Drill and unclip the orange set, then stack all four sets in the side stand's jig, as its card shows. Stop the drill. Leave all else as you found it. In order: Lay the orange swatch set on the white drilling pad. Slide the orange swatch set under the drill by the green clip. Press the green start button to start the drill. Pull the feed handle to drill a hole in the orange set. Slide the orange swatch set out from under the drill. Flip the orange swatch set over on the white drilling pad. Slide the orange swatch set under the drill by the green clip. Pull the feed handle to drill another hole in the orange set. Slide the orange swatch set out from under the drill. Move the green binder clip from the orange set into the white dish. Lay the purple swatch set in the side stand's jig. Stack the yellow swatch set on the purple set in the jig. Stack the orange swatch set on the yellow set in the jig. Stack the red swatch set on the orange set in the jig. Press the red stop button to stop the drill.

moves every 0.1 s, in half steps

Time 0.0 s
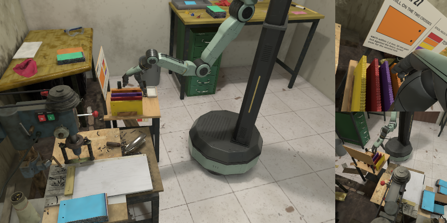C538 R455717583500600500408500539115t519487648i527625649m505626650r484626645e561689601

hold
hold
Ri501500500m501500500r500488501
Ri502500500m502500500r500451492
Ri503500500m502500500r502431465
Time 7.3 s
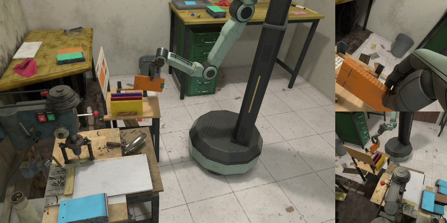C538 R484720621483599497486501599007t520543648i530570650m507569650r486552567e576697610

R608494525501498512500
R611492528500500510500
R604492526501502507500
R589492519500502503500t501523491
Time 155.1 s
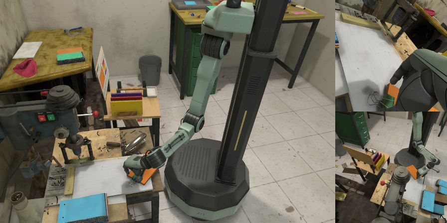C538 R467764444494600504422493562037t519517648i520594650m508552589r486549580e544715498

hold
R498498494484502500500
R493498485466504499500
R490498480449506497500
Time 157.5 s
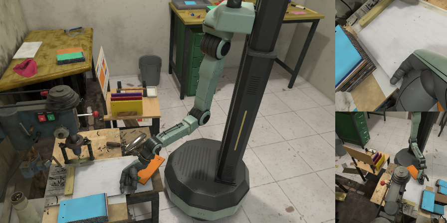C538 R462769426490556418431555546037t519517648i520594650m508552589r487547578e555720518

R502528499r499504505
R496528488r500505506
R490526477
R485524468
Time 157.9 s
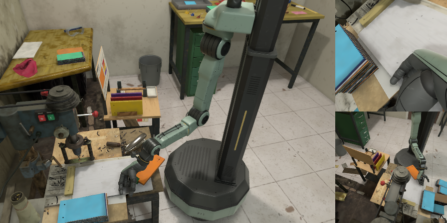C538 R460770424489556418431555547037t519517648i520594650m508552589r487548580e553719516

R487524467r499504505
R487524467
R490520475
R495512487
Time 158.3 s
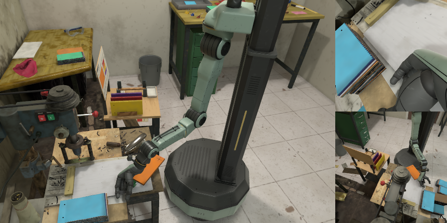C538 R456769418489556418431556547037t519517648i520594650m508552589r486549581e549718512

R500504497r500503503
R502498503r500502503
R505496506
R508496507
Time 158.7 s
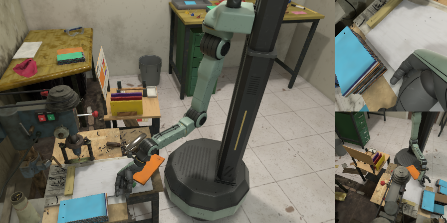C538 R457766420490555417431556545037t519517648i520594650m508552589r486550582e549719513

R509494508
R511490511r501501502
R515484519503496500500
R515478529521492501500
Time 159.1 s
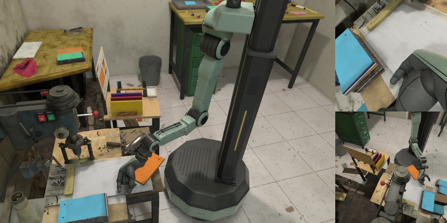C538 R459762424492558419430555546037t519517648i520594650m508552589r487551583e552719515

R513476533540488502500r500499498
R509480531558484503500r500498497
R508488529569482504500r500498497
R507492528575480505500
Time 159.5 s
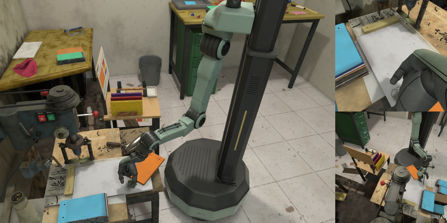C538 R462759432498587451423530556037t519517648i520594650m508552589r487549580e548718509

R508494527572482505500
R508494524565484502500
R508496519554486501500
R504498512537490502500
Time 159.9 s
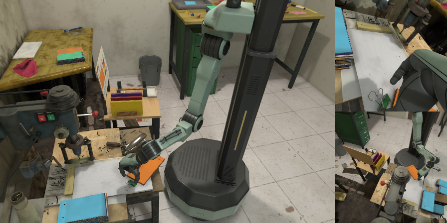C538 R464759439500600493416504554037t519517648i520594650m508552589r487549580e543715498

R503498508521494501500
R501500504510498500500
hold
R500500500
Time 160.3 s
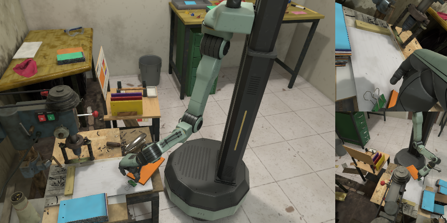C538 R464759440500600500415500553037t519517648i520594650m508552589r487549580e542714496

hold
hold
hold
hold
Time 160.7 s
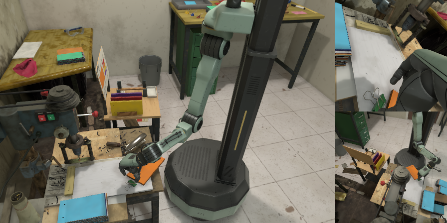C538 R464759440500600500415500553037t519517648i520594650m508552589r487549580e542714496

hold
hold
hold
hold
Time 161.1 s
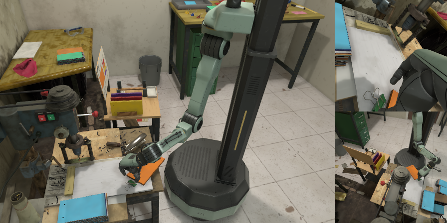C538 R464759440500600500415500553037t519517648i520594650m508552589r487549580e542714496

hold
hold
hold
hold
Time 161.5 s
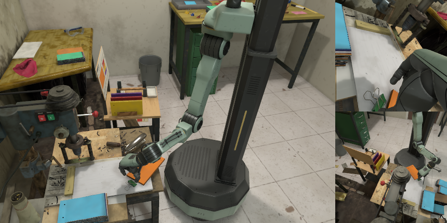C538 R464759440500600500415500553037t519517648i520594650m508552589r487549580e542714496

hold
hold
hold
hold
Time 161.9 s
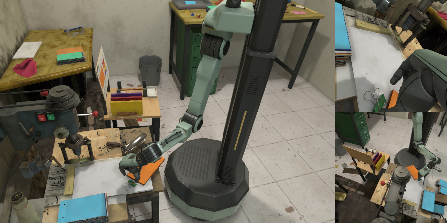C538 R464759440500600500415500553037t519517648i520594650m508552589r487549580e542714496

hold
hold
hold
hold
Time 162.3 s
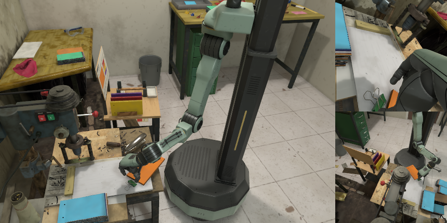C538 R464759440500600500415500553037t519517648i520594650m508552589r487549580e542714496

hold
hold
hold
hold
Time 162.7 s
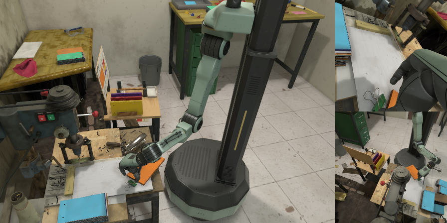C538 R464759440500600500415500553037t519517648i520594650m508552589r487549580e542714496

hold
hold
R502518506500512500500
R503538513500522500500
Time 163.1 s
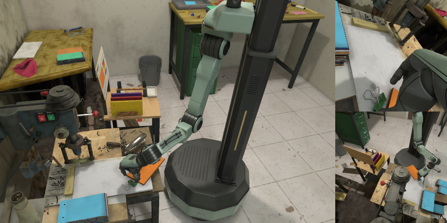C538 R464762441500600500419500558037t519517648i520594650m508552589r487549580e542714496

R504542512500520500500
R503540508500514500500
R501534504500508500500
R500530503
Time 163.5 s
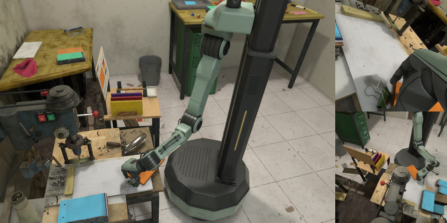C538 R465770442500600500425500566037t519517648i520594650m508552589r487549580e541713495

R500526500
R501522502
R500512500
hold
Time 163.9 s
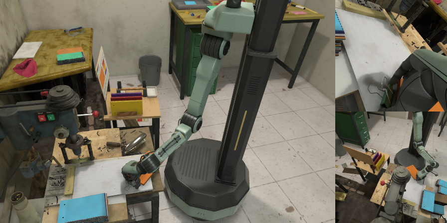C538 R465774442500600500425500566037t519517648i519594650m508552589r487549580e541713495

hold
Rt500501501
hold
hold
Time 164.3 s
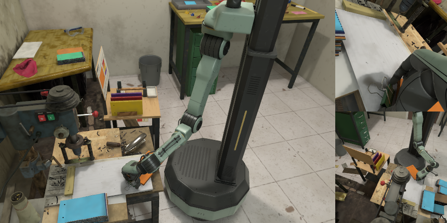C538 R465774442500600500425500566036t519518649i520594650m508552589r487549580e541713495

Rt500503500i500497500
Rt500505500i500495501
hold
Rt500505500i500495500
